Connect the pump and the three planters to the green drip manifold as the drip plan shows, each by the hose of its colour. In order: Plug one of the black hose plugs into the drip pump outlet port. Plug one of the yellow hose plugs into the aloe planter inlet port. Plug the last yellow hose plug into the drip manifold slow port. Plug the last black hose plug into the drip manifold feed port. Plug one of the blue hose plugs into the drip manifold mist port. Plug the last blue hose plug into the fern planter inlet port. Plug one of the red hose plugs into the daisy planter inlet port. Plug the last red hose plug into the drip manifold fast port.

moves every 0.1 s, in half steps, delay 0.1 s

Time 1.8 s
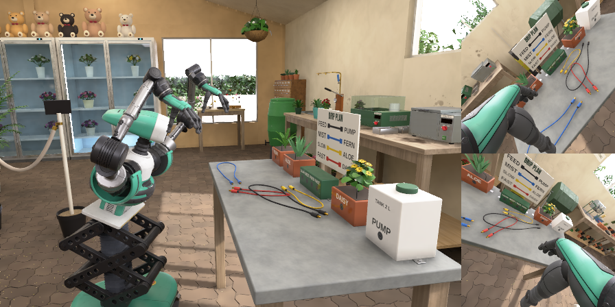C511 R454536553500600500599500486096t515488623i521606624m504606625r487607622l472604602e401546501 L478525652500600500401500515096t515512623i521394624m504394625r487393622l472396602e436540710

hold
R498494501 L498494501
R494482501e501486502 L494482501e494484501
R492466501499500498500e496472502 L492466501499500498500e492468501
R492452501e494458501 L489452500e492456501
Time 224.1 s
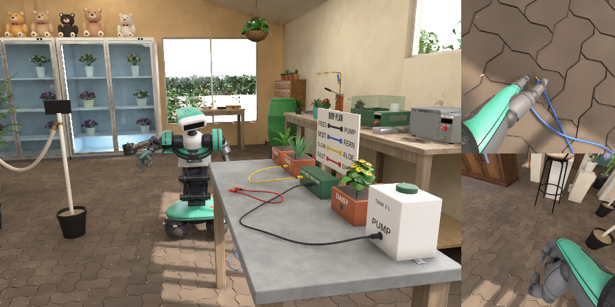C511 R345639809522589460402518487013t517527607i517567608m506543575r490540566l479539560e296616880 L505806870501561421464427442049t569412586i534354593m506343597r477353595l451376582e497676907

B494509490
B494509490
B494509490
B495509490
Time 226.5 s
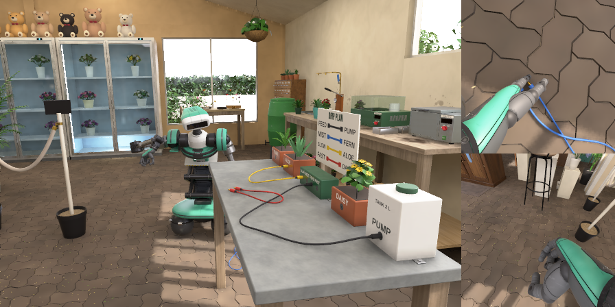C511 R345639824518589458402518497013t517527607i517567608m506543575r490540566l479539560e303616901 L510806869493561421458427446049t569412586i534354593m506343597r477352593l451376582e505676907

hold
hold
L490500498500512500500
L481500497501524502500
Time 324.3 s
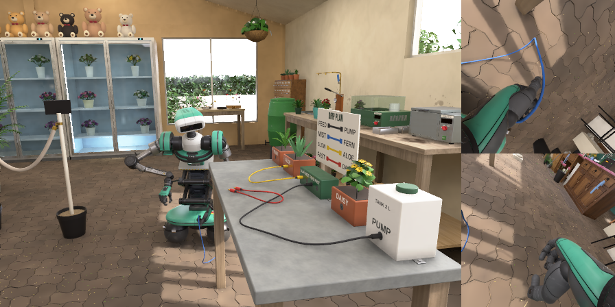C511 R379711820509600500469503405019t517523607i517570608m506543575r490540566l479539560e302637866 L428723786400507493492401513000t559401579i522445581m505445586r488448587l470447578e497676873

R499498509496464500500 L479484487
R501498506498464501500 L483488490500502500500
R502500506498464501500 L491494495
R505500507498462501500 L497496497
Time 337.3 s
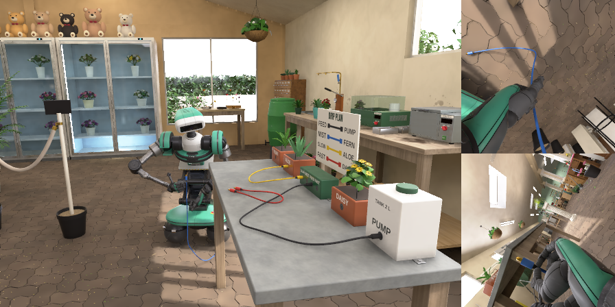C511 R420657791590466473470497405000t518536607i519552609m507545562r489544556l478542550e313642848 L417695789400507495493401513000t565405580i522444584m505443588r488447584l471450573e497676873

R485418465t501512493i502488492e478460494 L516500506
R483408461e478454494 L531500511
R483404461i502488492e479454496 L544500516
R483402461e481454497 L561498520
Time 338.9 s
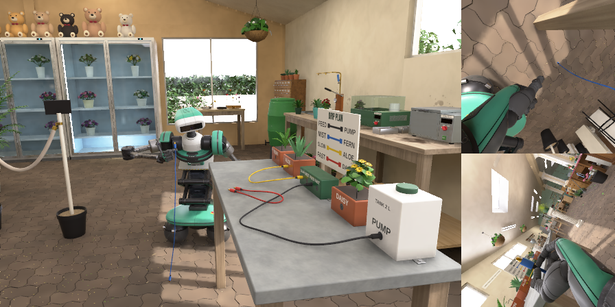C511 R410597765590466473470497405000t518536607i519552609m507545562r489544556l478542550e304616845 L463695804400507495492401513000t565404580i522444584m505443588r488447584l471450573e518663895

Rt502518489i503483487
Rt502520488i504481486
Rt503522486i505480484
Rt503523484i505478482
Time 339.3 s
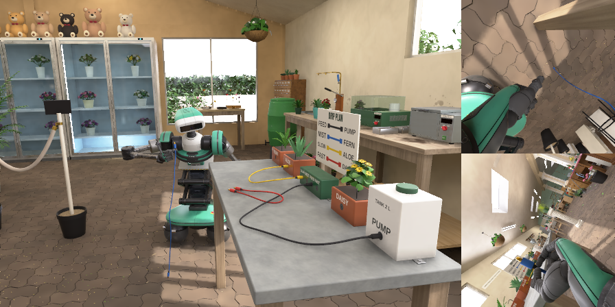C511 R410597765590466473470497405000t518536607i519552609m507545562r489544556l478542550e304616845 L463695804400507495492401513000t565404580i522444584m505443588r488447584l471450573e518663895

R503500501
L500500500
hold
hold
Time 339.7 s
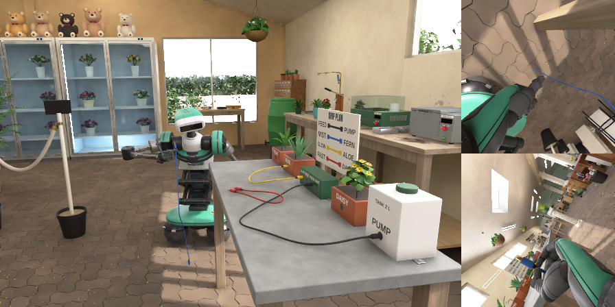C511 R410598766590466473470497405000t518537607i519552609m507545562r489544556l478542550e304616845 L463695804400507495492401513000t565404580i522444584m505443588r488447584l471450573e518663895

hold
hold
hold
hold
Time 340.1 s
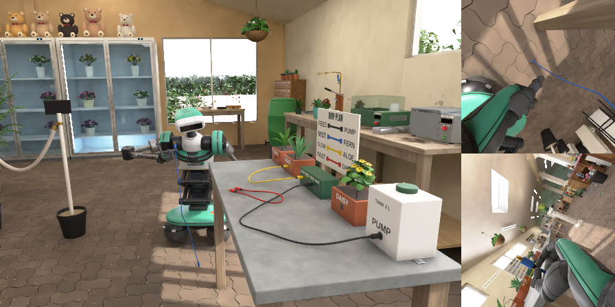C511 R410598766590466473470497405000t518537607i519552609m507545562r489544556l478542550e304616845 L463695804400507495492401513000t565404580i522444584m505443588r488447584l471450573e518663895

hold
hold
hold
hold
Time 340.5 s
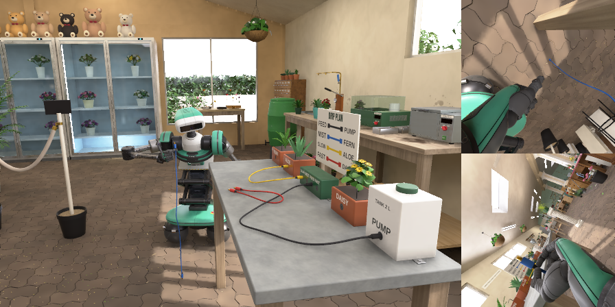C511 R410598766590466473470497405000t518537607i519552609m507545562r489544556l478542550e304616845 L463695804400507495492401513000t565404580i522444584m505443588r488447584l471450573e518663895

hold
hold
hold
hold
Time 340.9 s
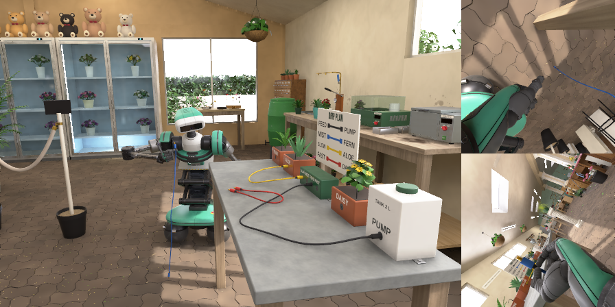C511 R410598766590466473470497405000t518537607i519552609m507545562r489544556l478542550e304616845 L463695804400507495492401513000t565404580i522444584m505443588r488447584l471450573e518663895

hold
hold
hold
hold
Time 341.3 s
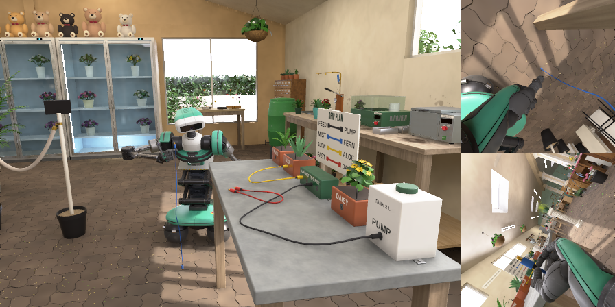C511 R410598766590466473470497405000t518537607i519552609m507545562r489544556l478542550e304616845 L463695804400507495492401513000t565404580i522444584m505443588r488447584l471450573e518663895

hold
hold
hold
hold
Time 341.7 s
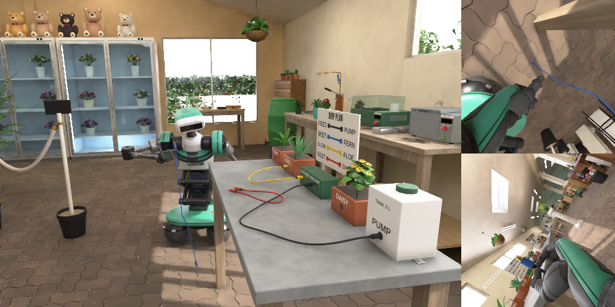C511 R410598766590466473470497405000t518537607i519552609m507545562r489544556l478542550e304616845 L463695804400507495492401513000t565404580i522444584m505443588r488447584l471450573e518663895

hold
hold
hold
hold
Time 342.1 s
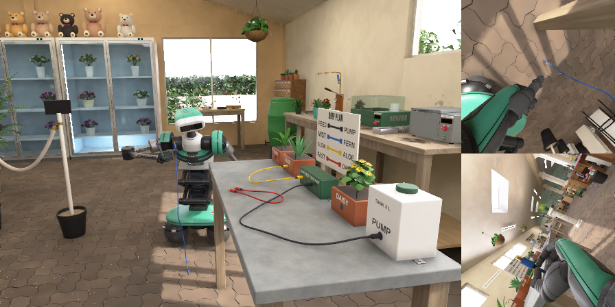C511 R410598766590466473470497405000t518537607i519552609m507545562r489544556l478542550e304616845 L463695804400507495492401513000t565404580i522444584m505443588r488447584l471450573e518663895

hold
hold
hold
hold
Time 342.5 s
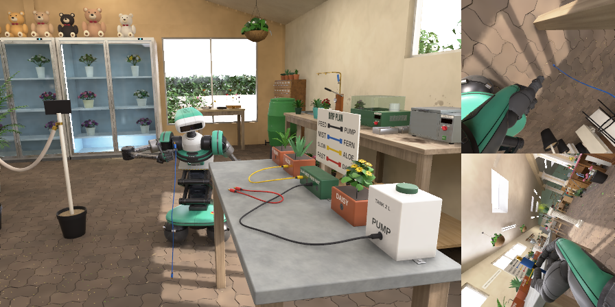C511 R410598766590466473470497405000t518537607i519552609m507545562r489544556l478542550e304616845 L463695804400507495492401513000t565404580i522444584m505443588r488447584l471450573e518663895

hold
hold
hold
hold
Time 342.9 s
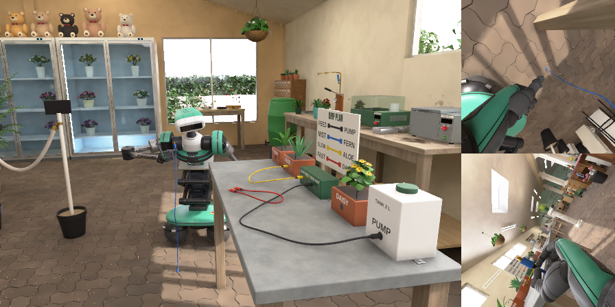C511 R410598766590466473470497405000t518537607i519552609m507545562r489544556l478542550e304616845 L463695804400507495492401513000t565404580i522444584m505443588r488447584l471450573e518663895

hold
hold
hold
hold
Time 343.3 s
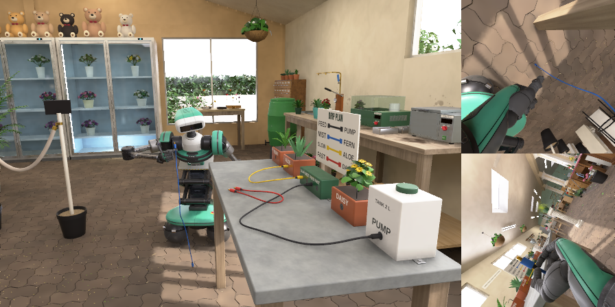C511 R410598766590466473470497405000t518537607i519552609m507545562r489544556l478542550e304616845 L463695804400507495492401513000t565404580i522444584m505443588r488447584l471450573e518663895

hold
hold
hold
hold
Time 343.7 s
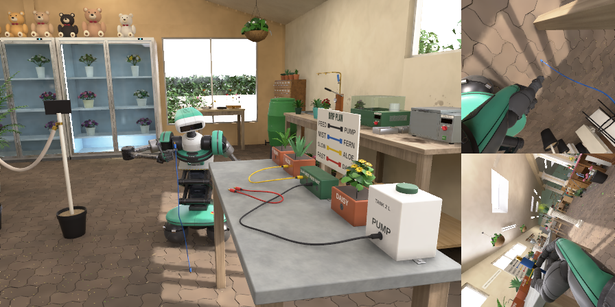C511 R410598766590466473470497405000t518537607i519552609m507545562r489544556l478542550e304616845 L463695804400507495492401513000t565404580i522444584m505443588r488447584l471450573e518663895

hold
hold
hold
hold
